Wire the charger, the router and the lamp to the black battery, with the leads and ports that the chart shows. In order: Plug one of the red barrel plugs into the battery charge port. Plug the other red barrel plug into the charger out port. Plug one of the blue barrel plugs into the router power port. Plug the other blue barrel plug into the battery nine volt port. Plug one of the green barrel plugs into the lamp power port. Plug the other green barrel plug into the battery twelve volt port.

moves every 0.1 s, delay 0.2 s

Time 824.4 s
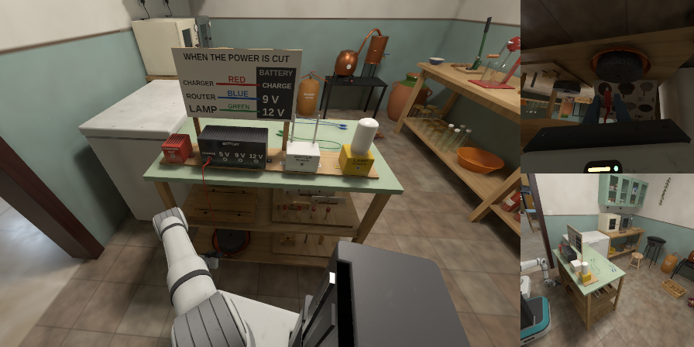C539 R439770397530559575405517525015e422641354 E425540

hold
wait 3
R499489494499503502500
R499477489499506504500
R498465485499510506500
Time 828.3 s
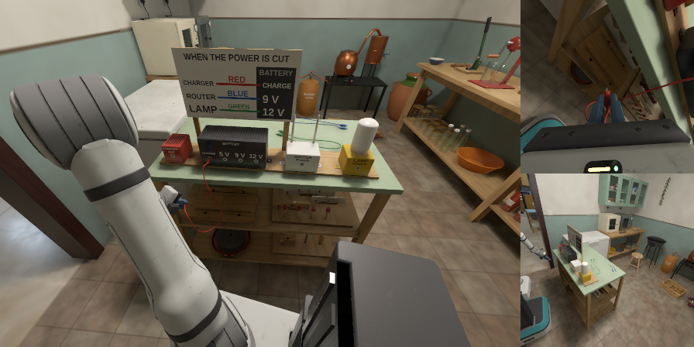C539 R424646380524576561555438556011e446524306 E425540

R496473508505511514500
R497473509505510514500
R497473510505510514500
R497474511505510514500
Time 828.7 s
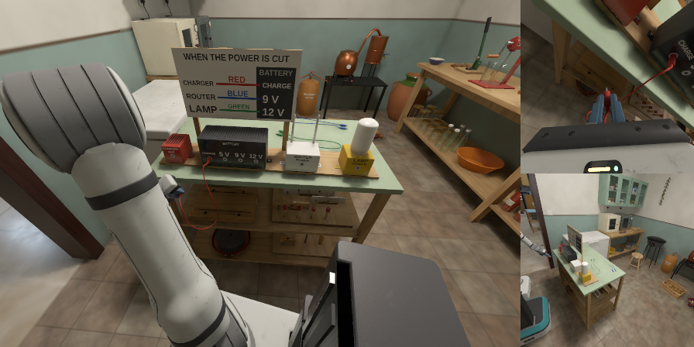C539 R422633384517575564578450538011e454519299 E425540

R497475512505510514500
R497475514505511514500
R498476516505511514500
R498477518504511514500
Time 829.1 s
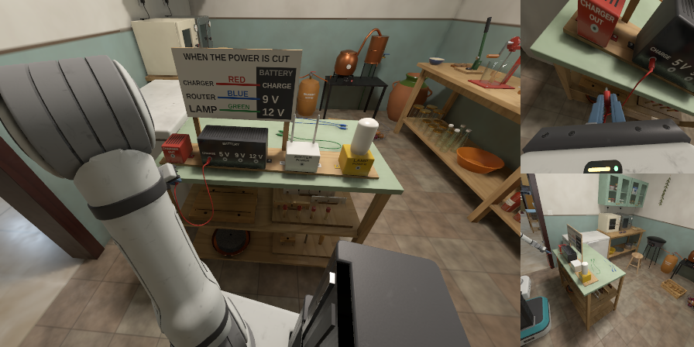C539 R420622389511574567592466522011e459517295 E425540

R499479519504511514500
R500481520504510513500
R501484521503510512500
R501488518502508510500
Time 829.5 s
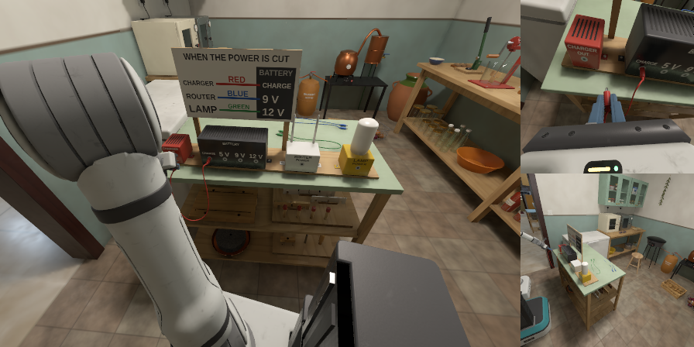C539 R419613396508572569598484506011e461517294 E425540

R501493513502506507500
R500497506501503504500
R500499502
hold
